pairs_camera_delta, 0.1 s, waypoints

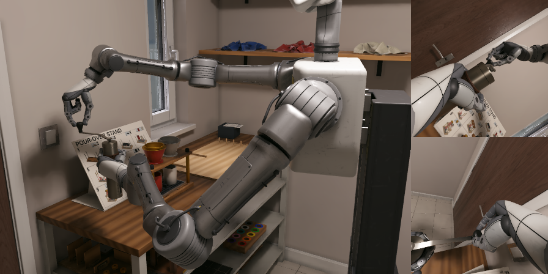R -420 -50 1309, 3 96 27, -93 13 -36, 8, tips 16 33 134, 17 67 135, 7 48 67, -11 46 60. L -304 45 1325, -3 -43 90, 100 6 6, 0, tips 19 -44 120, 22 -46 100, 6 -35 93, -10 -32 85. Base. Camera 1564, -1 -96 -27

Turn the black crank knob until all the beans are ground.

R: position x=+105 y=-21 z=+59 rotation rx=+1.1 ry=-0.1 rz=+0.4 grip=-8 thumb thumb_x=+3 thumb_y=+18 thumb_z=-6 index index_x=+2 index_y=-16 index_z=-5 middle middle_x=+0 middle_y=+0 middle_z=+1 ring ring_x=+0 ring_y=-1 ring_z=+1 | L: position x=+2 y=-3 z=+0 rotation rx=-0.5 ry=-1.1 rz=+0.9 thumb thumb_x=+9 thumb_y=-42 thumb_z=-22 index index_x=-2 index_y=-2 index_z=-43 middle middle_x=+0 middle_y=-8 middle_z=-36 ring ring_x=+2 ring_y=-13 ring_z=-33 | base forward=+0 left=+1 turn_left=+0.0
